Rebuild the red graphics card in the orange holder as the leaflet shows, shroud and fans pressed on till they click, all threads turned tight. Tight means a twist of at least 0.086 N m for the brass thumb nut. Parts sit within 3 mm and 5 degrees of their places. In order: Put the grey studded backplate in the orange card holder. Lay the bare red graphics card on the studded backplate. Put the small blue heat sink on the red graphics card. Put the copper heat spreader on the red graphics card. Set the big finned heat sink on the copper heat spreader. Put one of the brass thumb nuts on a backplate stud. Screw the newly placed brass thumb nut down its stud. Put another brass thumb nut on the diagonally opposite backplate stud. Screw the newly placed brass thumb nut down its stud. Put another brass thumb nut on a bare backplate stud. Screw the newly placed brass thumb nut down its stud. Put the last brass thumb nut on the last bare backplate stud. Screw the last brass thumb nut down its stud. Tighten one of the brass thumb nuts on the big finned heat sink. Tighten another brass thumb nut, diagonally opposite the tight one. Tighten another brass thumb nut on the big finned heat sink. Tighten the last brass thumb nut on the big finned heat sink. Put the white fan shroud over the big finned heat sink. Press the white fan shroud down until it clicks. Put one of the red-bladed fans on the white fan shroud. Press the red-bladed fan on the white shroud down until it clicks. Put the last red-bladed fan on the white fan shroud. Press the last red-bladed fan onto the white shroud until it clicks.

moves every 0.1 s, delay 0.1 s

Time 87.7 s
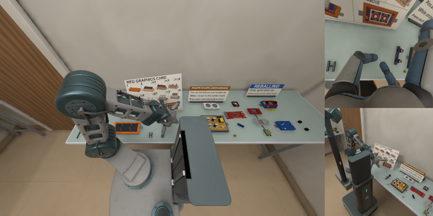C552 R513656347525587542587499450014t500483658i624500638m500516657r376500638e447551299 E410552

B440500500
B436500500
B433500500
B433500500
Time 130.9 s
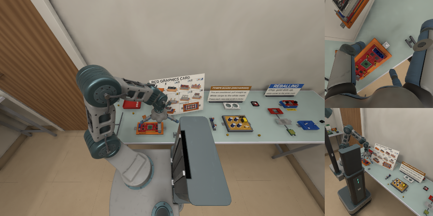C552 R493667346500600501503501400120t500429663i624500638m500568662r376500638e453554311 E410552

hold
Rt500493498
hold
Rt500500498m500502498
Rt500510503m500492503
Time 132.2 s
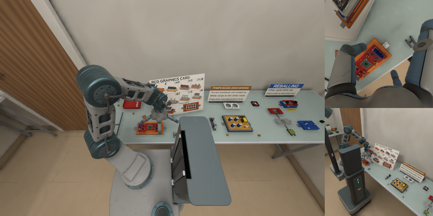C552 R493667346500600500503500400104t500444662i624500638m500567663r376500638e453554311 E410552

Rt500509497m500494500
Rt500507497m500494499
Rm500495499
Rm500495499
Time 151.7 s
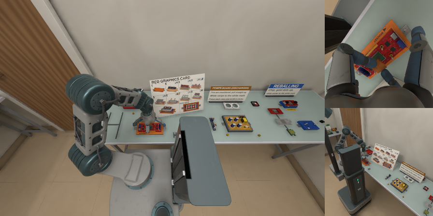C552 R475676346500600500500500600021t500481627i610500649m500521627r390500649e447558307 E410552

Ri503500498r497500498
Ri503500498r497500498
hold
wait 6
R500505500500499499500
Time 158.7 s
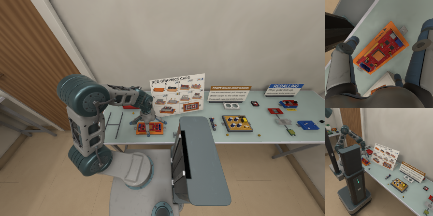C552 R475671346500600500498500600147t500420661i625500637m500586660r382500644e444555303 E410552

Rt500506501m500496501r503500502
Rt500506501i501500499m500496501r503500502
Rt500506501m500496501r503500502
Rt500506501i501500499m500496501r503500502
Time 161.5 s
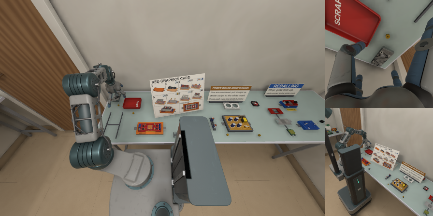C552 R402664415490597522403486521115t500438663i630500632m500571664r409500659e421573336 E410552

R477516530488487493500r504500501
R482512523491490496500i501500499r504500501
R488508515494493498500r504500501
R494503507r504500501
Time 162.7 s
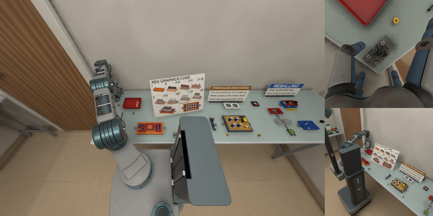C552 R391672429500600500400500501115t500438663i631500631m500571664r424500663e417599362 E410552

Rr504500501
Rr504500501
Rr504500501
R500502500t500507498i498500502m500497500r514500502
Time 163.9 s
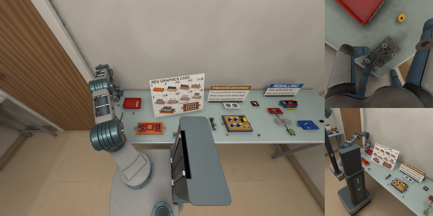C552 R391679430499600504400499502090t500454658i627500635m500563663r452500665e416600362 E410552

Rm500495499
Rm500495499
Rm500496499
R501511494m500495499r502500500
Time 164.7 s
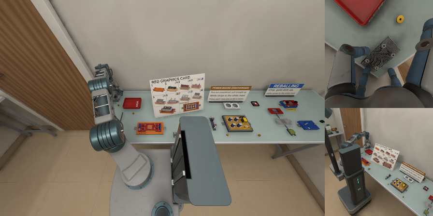C552 R392678429500600502400500502079t500455658i627500635m500553661r449500665e416599361 E410552

R501487498m500496498r503500500
R501491499m500496498
Rm500497498
Rm500497499
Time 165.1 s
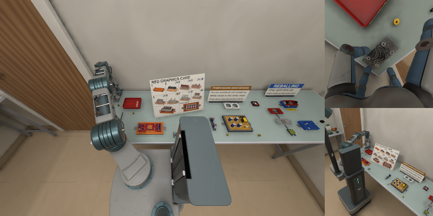C552 R392674428500600500400500501075t500455658i627500635m500548659r453500665e417598361 E410552

R500500500m500498499
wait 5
Rr504500499
Rr514500498
Rr514500498
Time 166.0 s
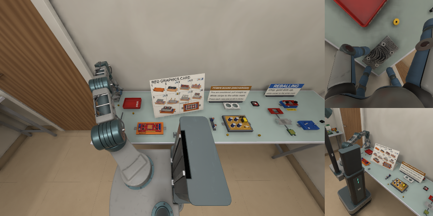C552 R392674428500600500400500501072t500455658i627500635m500545658r455500665e417598361 E410552

Rr514500497
Rr513500497
Rr513500496
Rr513500496
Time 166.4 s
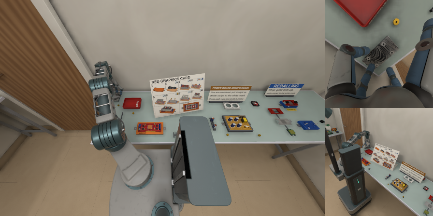C552 R392674428500600500400500501072t500455658i627500635m500545658r472500662e417598361 E410552

Rr513500495
Rr513500495
Rr512500494
Rr512500494
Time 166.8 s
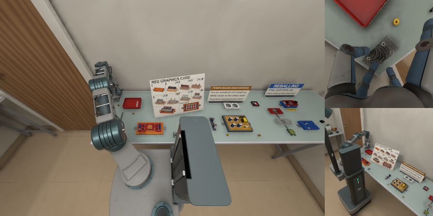C552 R392675428500600500400500501072t500455658i627500635m500545658r487500656e417598361 E410552

Rr512500493
Rr511500493
Rr511500492
Rr511500492
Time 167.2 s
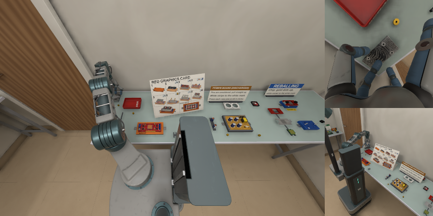C552 R392675428500600500400500501072t500455658i627500635m500545658r501500648e417598361 E410552

Rr510500492
Rr510500491
Rr509500491
Rr509500490
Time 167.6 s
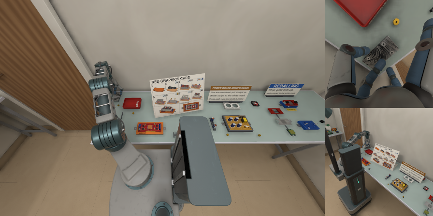C552 R392675428500600500400500501072t500455658i627500635m500545658r513500639e417598361 E410552

Rr507500492
Rr505500493
Rr503500494
Rr502500495
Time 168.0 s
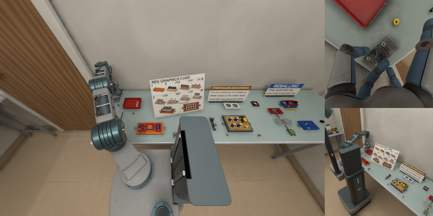C552 R392675428500600500400500501072t500455658i627500635m500545658r521500629e417598361 E410552

R500503499r502500495
R500511497r501500495
R500518496r501500495
R500520497r501500496
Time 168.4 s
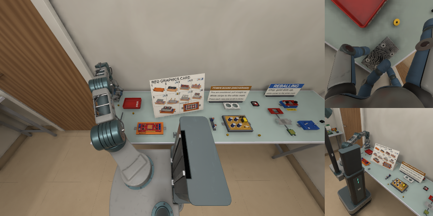C552 R392677427500600500400500501072t500455658i627500635m500545658r523500623e417598361 E410552

R500516499r501500495
Rr501500495
R500502500r501500495
Rr501500495
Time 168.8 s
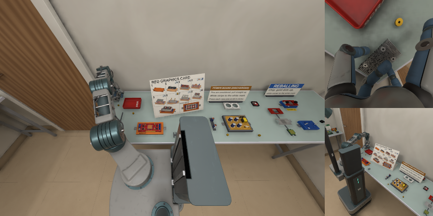C552 R392683427500600500400500501072t500455658i627500635m500545658r524500617e416600361 E410552

Rr500500495
Rt500506500m500494500r500500496
R500500500t500509500m500492500r500500496
Rm500492500r500500495
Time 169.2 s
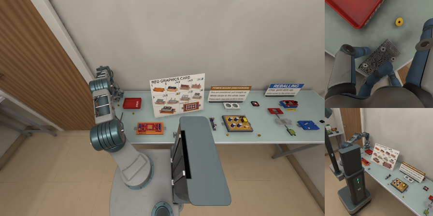C552 R392683427500600500400500501066t500458658i627500635m500543658r524500612e416600361 E410552

Rm500494500r500500495
Rt500501500m500496500r500500495
Rm500494500r500500495
Rt500501500m500491499r500500495
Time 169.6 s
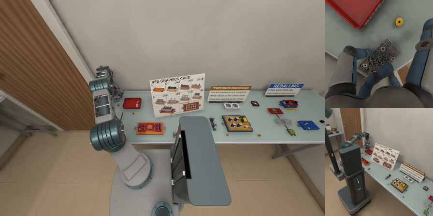C552 R392683427500600500400500501056t500463658i627500635m500537658r524500606e416600361 E410552

Rt500502499m500490498r500500495
Rt500503499m500490498r499500495
Rt500505499m500491497r499500496
Rt500507498m500492497
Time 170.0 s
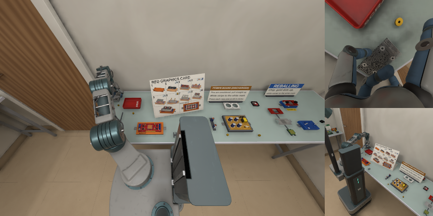C552 R392683427500600500400500501054t500461658i627500635m500534658r524500600e416600361 E410552

hold
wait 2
R500491500
R500482499
R504474496500502500500e500486491
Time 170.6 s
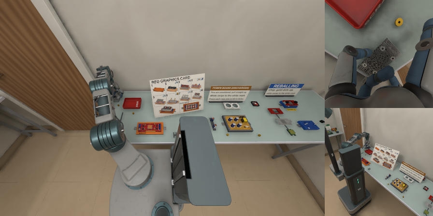C552 R392682427500600500400500501054t500462657i627500635m500535658r523500599e417600361 E410552

R510472490500506499500
R521475479500512499500
R531480469500517500500
R537483464500519500500
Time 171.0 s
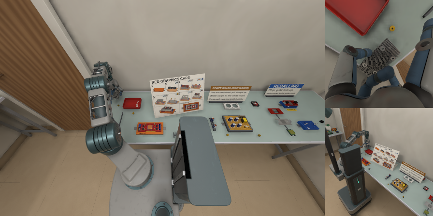C552 R396672422500600500401500510054t500462657i627500635m500535658r523500599e417591355 E410552

R537484463500520500500
R537485463499520499500
R538485463499520499500
R538485463499520500500
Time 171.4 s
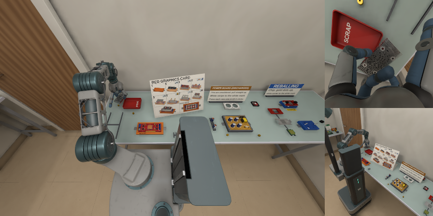C552 R412665408500600501407499538054t500462657i627500635m500535658r523500599e422575340 E410552

R538486463499521500500
R538488463499521499500
R538491463499521499500
R538496463499520500500
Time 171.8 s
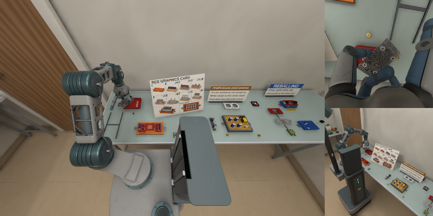C552 R427660392500600501423499563054t500462657i627500635m500535658r523500599e428565326 E410552

R539501463499520500500
R539505463499520500500
R538507463499521499500
R538509463499520499500
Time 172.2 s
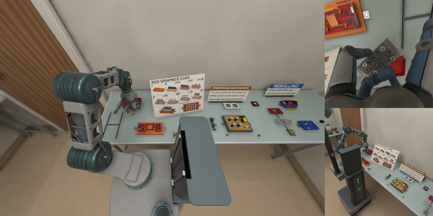C552 R444660376499600501445499583054t500462657i627500635m500535658r523500599e434559314 E410552

R538510463500520500500
R538510463500520500500
R538509463499520500500
R536509465499519500500
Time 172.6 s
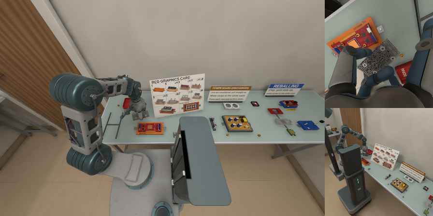C552 R460664361499600501471499596054t500462657i627500635m500535658r523500599e439556306 E410552

R533509469499517500500
R524506476499513499500
R516504484500509499500
R508501492
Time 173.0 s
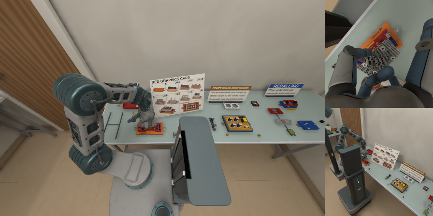C552 R473668348499600500495500600054t500462657i627500635m500535658r523500599e443554303 E410552

hold
R500499501499500500500
hold
hold
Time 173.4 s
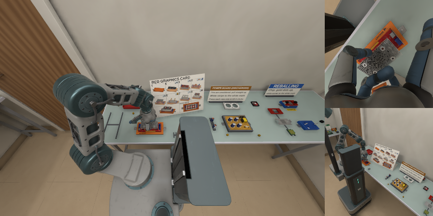C552 R475668346500600500499500600054t500462657i627500635m500535658r523500599e444554302 E410552

hold
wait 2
R499504500
R499509500501500499500
R499509500
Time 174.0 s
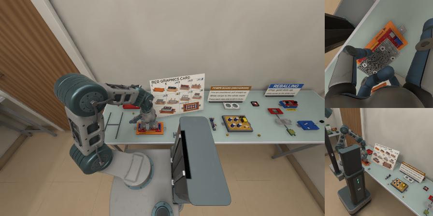C552 R475669346500600500499500600054t500462657i627500635m500535658r523500599e444554303 E410552

R500507500
R500508500
R500511500e504506502
R500512500
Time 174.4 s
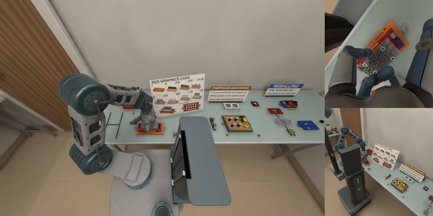C552 R475672346501600501499499600054t500462657i627500635m500535658r523500599e445556305 E410552

R500510499
R500506500
hold
hold
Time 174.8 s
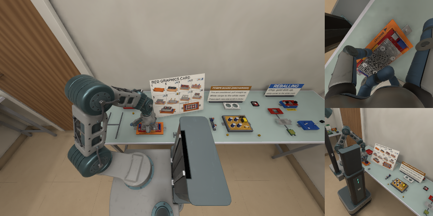C552 R475677346501600501499499600054t500462657i627500635m500535658r523500599e447558306 E410552

Rt500492500m500508500
Rt500486500
hold
R500501500t500495500m500507500
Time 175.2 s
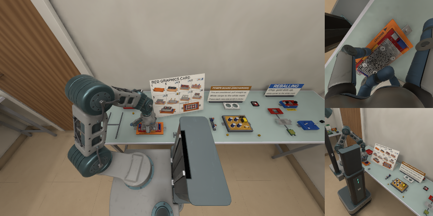C552 R475677346501600501499499600065t500456657i627500635m500539658r523500599e447558306 E410552

Rt500503500m500504500
Rt500505500
hold
hold
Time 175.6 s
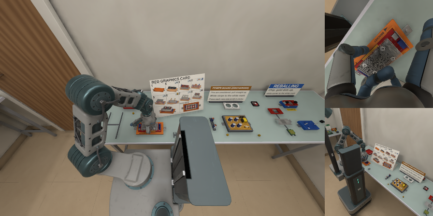C552 R475677346501600501499499600074t500453657i627500635m500545658r523500599e447558306 E410552

hold
R500494499
R500488499
R500486500
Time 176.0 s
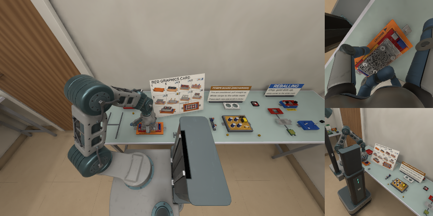C552 R475675346501600501499499600072t500454657i627500635m500545658r523500599e446557306 E410552

R500488500
R500493500
hold
hold
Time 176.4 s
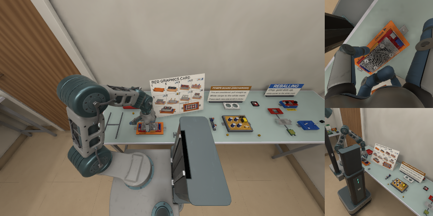C552 R475671346501600501499499600072t500454657i627500635m500545658r523500599e445556303 E410552

hold
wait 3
R500493500
R500487500
R500485500
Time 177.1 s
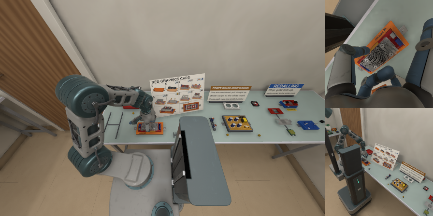C552 R475669346501600501499499600072t500454657i627500635m500545658r523500599e444555302 E410552

R500487500
R500492501
hold
R500500500
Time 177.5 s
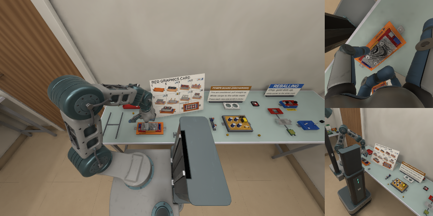C552 R475665346501600501499499600072t500454657i627500635m500545658r523500599e442554300 E410552

hold
hold
Rt500498501i498500502m500502501r499500507
Rt500486503i491500508m500514503r483500536
Rt500473504i479500516m500531503r447500560
